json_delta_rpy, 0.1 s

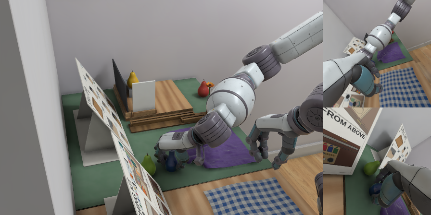R 756 154 33, 5 -28 -96, 94 -32 14, 35, tips 21 28 153, 30 83 155, 6 84 154. L 487 352 236, 0 0 -100, -64 77 0, 23, tips 22 -36 154, 30 -80 155, 6 -80 154. Base. Camera 705 1078 807, 8 -85 -51, -100 -10 1

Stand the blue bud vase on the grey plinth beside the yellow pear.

{"right": {"grip": 0.17, "index": {"index_x": -0.9, "index_y": -0.6, "index_z": -0.2}}, "left": {"grip": 0.20}}
